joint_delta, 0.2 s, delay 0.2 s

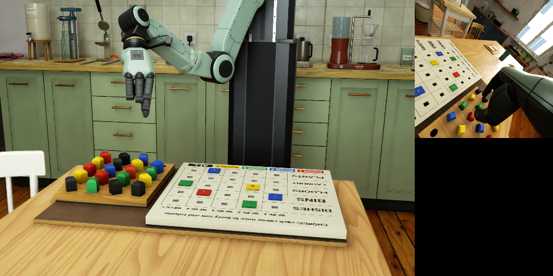R joints 36 22 100 32 -99 -47, 591 -221 223, 1 1 -100, 92 40 1, 22, tips 19 28 149, 20 85 150, 8 52 90, -14 48 80. Torso joints 698. Camera 1775 248 463, -94 -23 -25, -24 97 1

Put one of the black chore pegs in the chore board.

R583537354534531344499t499500500i499501500m500500500r500500501
